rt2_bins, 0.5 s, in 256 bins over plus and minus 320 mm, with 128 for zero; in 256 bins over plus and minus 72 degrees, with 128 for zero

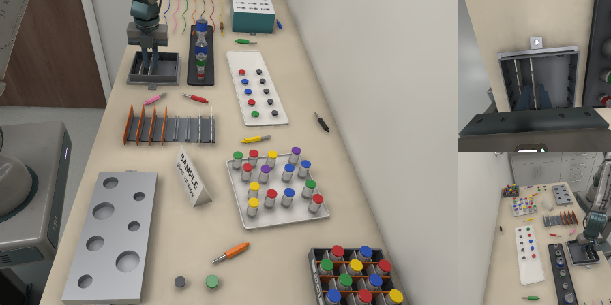R 404 425 28, -1 1 -100, 98 -17 -1, 16. Camera 404 -495 587, 20 66 -72, 97 -22 7

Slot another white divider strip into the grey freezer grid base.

0 136 104 143 128 128 128 218
